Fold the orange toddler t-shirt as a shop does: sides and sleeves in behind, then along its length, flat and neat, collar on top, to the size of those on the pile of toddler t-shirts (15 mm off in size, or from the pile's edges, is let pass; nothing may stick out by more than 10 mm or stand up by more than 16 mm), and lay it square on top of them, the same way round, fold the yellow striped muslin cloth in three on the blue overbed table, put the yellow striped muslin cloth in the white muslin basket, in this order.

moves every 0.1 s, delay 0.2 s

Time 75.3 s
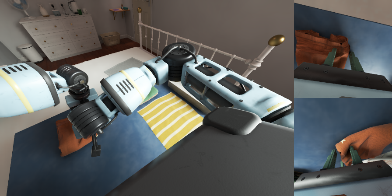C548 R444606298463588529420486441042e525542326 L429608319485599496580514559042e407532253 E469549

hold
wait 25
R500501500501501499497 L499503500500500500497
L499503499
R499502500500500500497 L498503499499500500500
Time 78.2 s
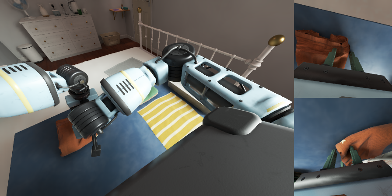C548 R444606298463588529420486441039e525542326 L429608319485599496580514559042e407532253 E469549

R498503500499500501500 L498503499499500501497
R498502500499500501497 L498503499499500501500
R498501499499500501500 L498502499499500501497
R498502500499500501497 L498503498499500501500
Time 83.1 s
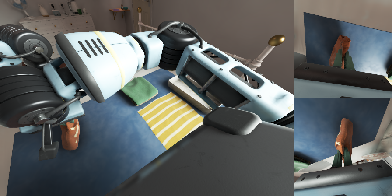C548 R434576291462588529420485441007e517525319 L419577311485599495579515559009e400515241 E469549

R501483500504500495500 L500484500503500495500
R502485501504500495500 L502484502503500495500
R503486503503500496500 L504485503503500496500
R504487503503500496500 L505487503503500496500
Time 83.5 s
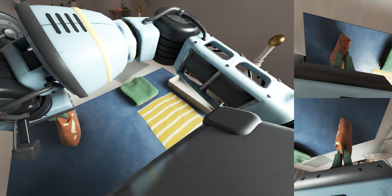C548 R434568291469589533420494441007e514519315 L419569311492600500580506559009e397513237 E469549

R505488503503500496500 L505489503503500496500
R505490503502500496500 L504490504503500496500
R505491504502500497500 L504491504502500497500
R504492504502500498500 L504493503502500498500
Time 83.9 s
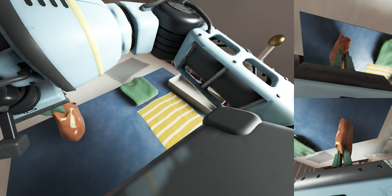C548 R435562292474589537420502441007e514515314 L421563312498600505580499559009e397512236 E469549

R503495502501500498500 L504495502
L501498501501500499500
R500500500
hold
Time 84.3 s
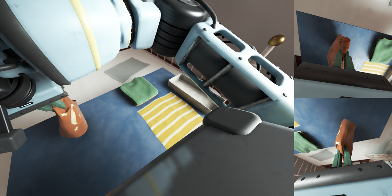C548 R437560293477589539420505441007e514514313 L422561313500600507580495559009e397512236 E469549

hold
hold
hold
hold
hold
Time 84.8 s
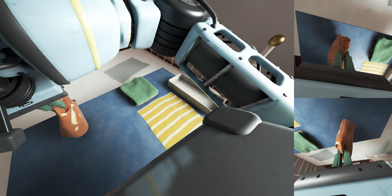C548 R437560293477589539420505441007e514514313 L422561314501600508580495559009e397512236 E469549

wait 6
B500496500
B501491500
B501485500
B502479500
B502475500
B502472500
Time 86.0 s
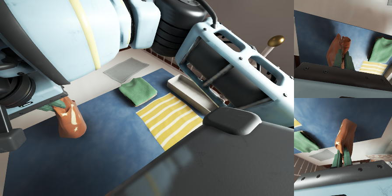C548 R437560293477589539420506441007e516514314 L422561314501600508580495559009e398512237 E469549

B502469501
B503466501
B503464500
B503464500
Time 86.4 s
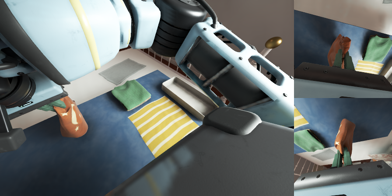C548 R437560293477589539420506441007e516514315 L422561314501600508580495559009e399512237 E469549

B503464500
B503465500
B502467500
B502470501
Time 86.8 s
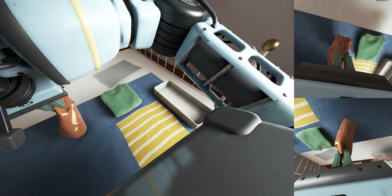C548 R437560293477589539420505441007e516514315 L422561314501600508580495559009e398512237 E469549

B502474501
B502478500
B502482500
B501487500
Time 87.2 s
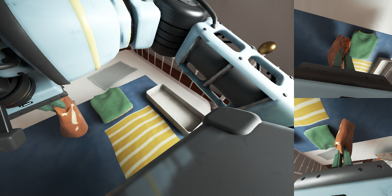C548 R437560293477589539420505441007e515514314 L422561313501600508580495559009e398512237 E469549

B500493500
hold
hold
hold
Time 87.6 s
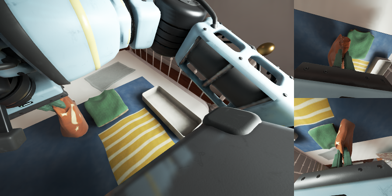C548 R437560293477589539420505441007e514514313 L422561313501600508580495559009e397512236 E469549

hold
hold
hold
hold
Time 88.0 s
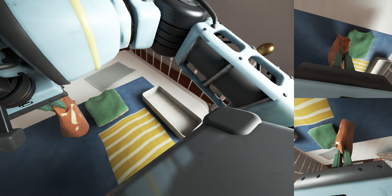C548 R437560293477589539420505441007e514514313 L422561314501600508580495559009e397512236 E469549

hold
hold
hold
hold
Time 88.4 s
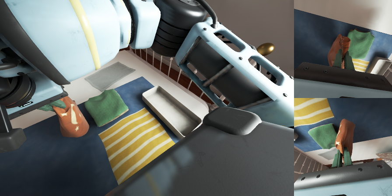C548 R437560293477589539420505441007e514514313 L422561314501600508580495559009e397512236 E469549

hold
hold
R503500503501500499500 L503499503501500499500
R507499507 L506499507
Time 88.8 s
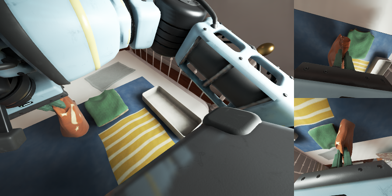C548 R437560293477589539420505441007e514514313 L422561314501600508580495559009e397512236 E469549

R509498510501500498500 L509499510501500498500
R511498512502500497500 L511499512502500497500
R512499513502500497500 L512499513502500497500
R513499514502500497500 L512499514502500497500
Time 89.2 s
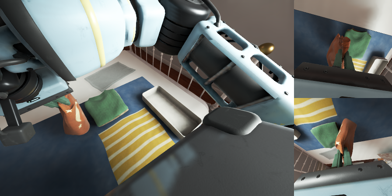C548 R440559297480589541420509441007e517513315 L426560317504599510580491559009e399513239 E469549

R515499516502500497500 L514499515503500497500
R516499517503500497500 L515499516503500496500
R517499517503501496500 L517499518503500496500
R518499518503501495500 L517499518503501496500
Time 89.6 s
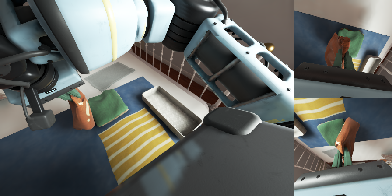C548 R447559304483588544420514441007e522512318 L431560324509599513580485559009e403514243 E469549

R518500519503500496500 L518499519503501496500
R519500519503500496500 L518500519504500495500
R519500519504500495500 L519501519504500495500
R519500519504500495500 L518500519503500495500
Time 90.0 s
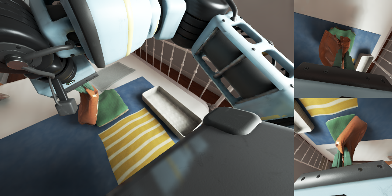C548 R455559312489587548421522442007e529512322 L439560332515597518579477557008e409516249 E469549

R518501519503500495500 L518500519503500495500
R518501518503500495500 L517502518504500496500
R517502517504501495500 L517503517504500496500
R516502516504501496500 L516502516504500496500
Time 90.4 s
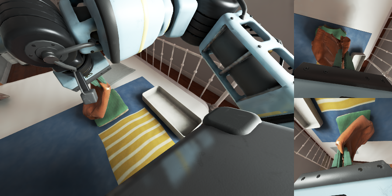C548 R462559320495585552423531444007e535512324 L447560340522595522577469556008e415519254 E469549

R515502515503500496500 L515502515503500496500
R514503514502500496500 L514503513503500496500
R513503512502500497497 L512503512503499496500
R511502510502500497500 L510502511502499497500
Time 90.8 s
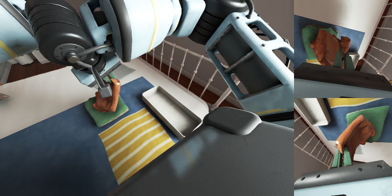C548 R469560327500583556425538445007e540512326 L454561347527592526575462554008e420522258 E469549

R509502509502500497500 L509501509502500498500
R507502507502500498500 L508502507502500498500
R504501504
L501500501
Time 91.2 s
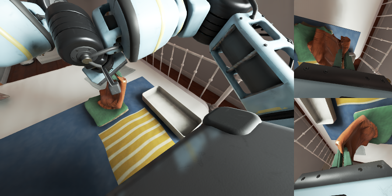C548 R473561331503581559427542447007e543512327 L458562351531591529573458554008e424523260 E469549

hold
hold
hold
hold
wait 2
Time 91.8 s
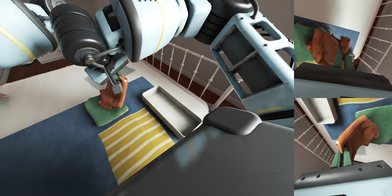C548 R474561331503581559427542447007e543512327 L458562351531590530573458554008e424523260 E469549

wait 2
R500496498 L500496499
R499491496499500500500 L499491497499501500500
R498488495 L498488495499501501500
R498486494499500501500 L498487495499500501500
R497484493 L497485494499500502500
R496484492499500501500e499489495 L496483492499500502500
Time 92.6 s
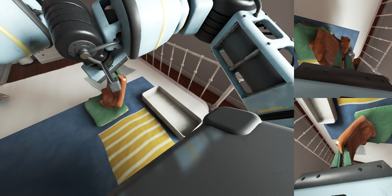C548 R473557330503581558427541446007e543510326 L457558350530591528574459553008e424521260 E469549

R495484491498500502500 L495483491499500502500
R494484490498500502500 L494483491498500502500
R493485489498500503500 L493485490497500502500
R492485489497501504500 L492485489497500503500
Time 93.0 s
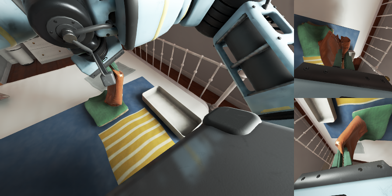C548 R471550326501583556425538445007e542506324 L456551346527592527575462554008e424516258 E469549

R491485488497500504500 L491486488497500505500
R490486487497500504500 L491486488497500505500
R489487487497500505500 L490487487497500505500
R489488487496500505500 L488487487496500505500
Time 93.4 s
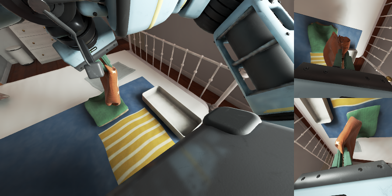C548 R467544321496585553423532444007e540504322 L452545341522595522577469556008e423512256 E469549

R488489487496500504500 L488489487496500504500
R488490487497500504500 L489490487497500504500
R488492487498500504500 L488492488498500504500
R489493488498500504500 L489493488497501504500
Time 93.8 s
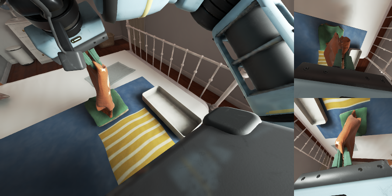C548 R462539315491587548421523443007e536502320 L447540336516597517579477557008e422508253 E469549

R490495489497500503500 L490494489497501503500
R491496491497500503500 L490495491498500503500
R491497492498500503500 L491497492
R493498493499500502500 L494498493498500502500
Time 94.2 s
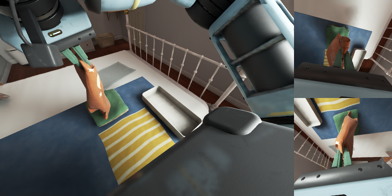C548 R458536310486588545420517442007e533501318 L442536331511598514580483558008e420505251 E469549

R496499496 L496499496
hold
hold
hold
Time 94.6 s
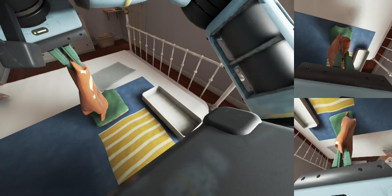C548 R455535308484588544420514442007e532501317 L440536329508599512580486558008e419505250 E469549

hold
hold
hold
hold
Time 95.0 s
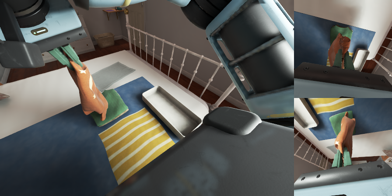C548 R455535308484588544420514442007e532501317 L440536329508599512580486558008e419505250 E469549

hold
hold
hold
hold
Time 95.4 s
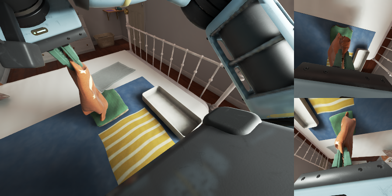C548 R455535308484588544420514442007e532501317 L440536329508599512580486558008e419505250 E469549

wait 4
B500501500
B500505500
B499510500
B498516500
B498521500
B498525500
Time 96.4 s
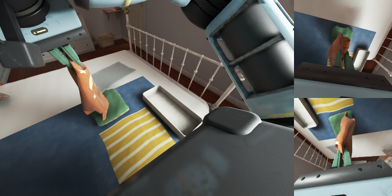C548 R455535308484588544420514442007e531501316 L440536328508599512580486558008e418505249 E469549

B498528499
B498531499
B497534500
B497535500
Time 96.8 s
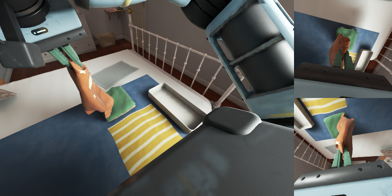C548 R455535308484588544420514442007e530501316 L440536329508599512580486558008e417505249 E469549

B497536499
B497536499
B497536500
B497535500
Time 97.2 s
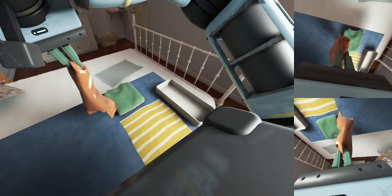C548 R455535308484588544420514442007e530501316 L440536329508599512580486558008e417505249 E469549

B497532500
B498529500
B498525500
B498521499
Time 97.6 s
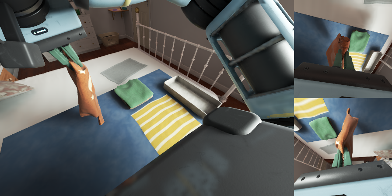C548 R455535308484588544420515442007e531501317 L440536329509599512580486558008e418505250 E469549

B499517499
B499512500
B499506500
hold
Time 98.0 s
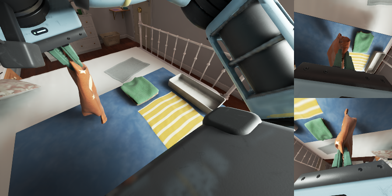C548 R455535308484588544420515442007e532501317 L440536329508599512580486558008e419505250 E469549

hold
hold
hold
hold
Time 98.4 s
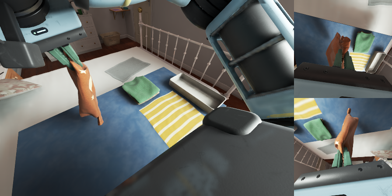C548 R455535308484588544420514442007e532501317 L440536329508599512580486558008e419505250 E469549

hold
hold
hold
hold
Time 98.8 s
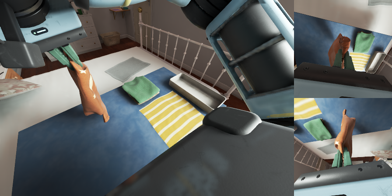C548 R455535308484588544420514442007e532501317 L440536329508599512580486558008e419505250 E469549

hold
hold
hold
hold
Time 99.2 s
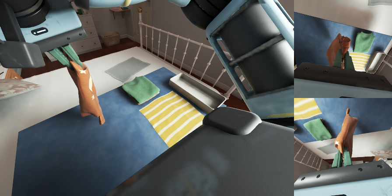C548 R455535308484588544420514442007e532501317 L440536329508599512580486558008e419505250 E469549

hold
hold
hold
hold
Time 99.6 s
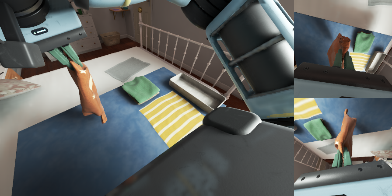C548 R455535308484588544420514442007e532501317 L440536329508599512580486558008e419505250 E469549

hold
hold
hold
hold
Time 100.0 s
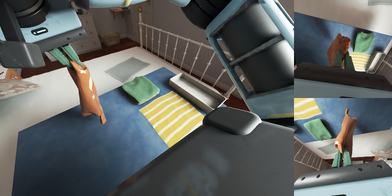C548 R455535308484588544420514442007e532501317 L440536329508599512580486558008e419505250 E469549

hold
hold
hold
hold
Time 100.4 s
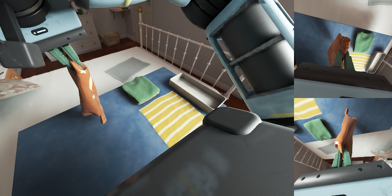C548 R455535308484588544420514442007e532501317 L440536329508599512580486558008e419505250 E469549

R495500497499500501500 L496500497499500501500
R491501493498500503500 L491501493498500503500
R487502490497500504500 L486501490497500504500
R484502489497500504500 L484502489497500504500
R482503488496500505500 L482503487497500505500
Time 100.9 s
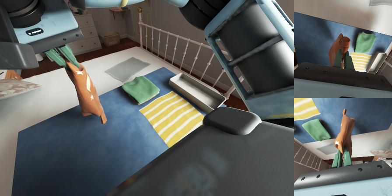C548 R453535306481589542420511442007e530502317 L437536327506599510581490558008e417504249 E469549

R480504486496500506500 L480504485496500506500
R478506485495500507500 L478506485495499507500
R477507484495500507500 L477508484495500507500
R476508483495499507500 L476508483495500507500
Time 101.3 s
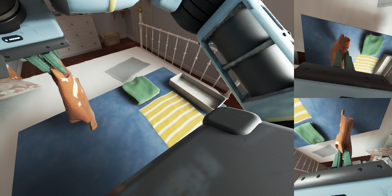C548 R444537300475589537419502441007e524504315 L429538321498600505581499559008e412504245 E469549

R475509482495499508500 L475509482495500507500
R475510482495500508500 L476510482495500507500
R476511483495500507500 L476511482495499507500
R476512483495500506500 L477512483495499506500
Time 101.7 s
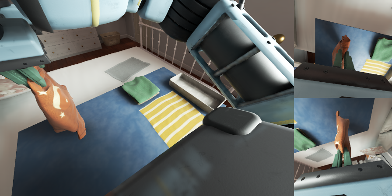C548 R434540293465588530420488441007e518508313 L419542313488599497580512558008e406504241 E469549

R477513484496500506500 L477513484496500506500
R479514485497500505500 L479514485496500505500
R481514485497500504500 L481514486497500504500
R483514487497500504500 L483514487497500504500
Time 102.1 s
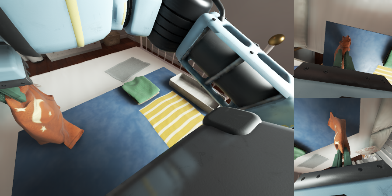C548 R424546286457587525422477442006e512512310 L409547306479597491578523558008e401506236 E469549

R485513489497500504500 L485512489497500504500
R488511491498500503500 L488510491498500503500e494500493
R491509493498500502500 L491509493498500502500
R494504496499500502500 L494505496
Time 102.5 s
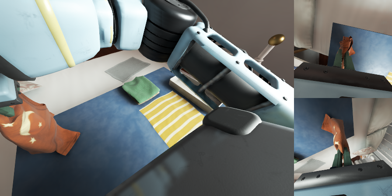C548 R417552280452585521423471443006e507516308 L402553300473595487577529557008e397507233 E469549

R498501499
hold
hold
hold
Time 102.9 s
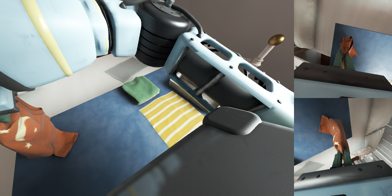C548 R415554279451585520423469444006e507517308 L399555299472595486577531556008e396508232 E469549

hold
hold
hold
hold
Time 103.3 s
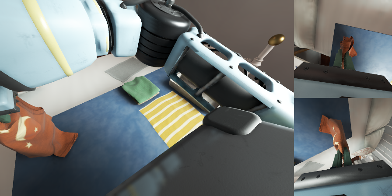C548 R415554279451585520423469444006e506517308 L400555299472595486577531556008e396508232 E469549

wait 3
R502504501 L502503501
R504508503 L504508503
R505511504 L506511505
R506513505 L507512505500500501500
R508514506 L508513505
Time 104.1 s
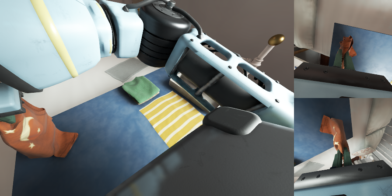C548 R416557280451585520423469444006e508518310 L401558300472595486577531556008e396509233 E469549

R509515506 L509514507
R511515508 L510515508
R512516509 L512517509
R513517510 L513517510
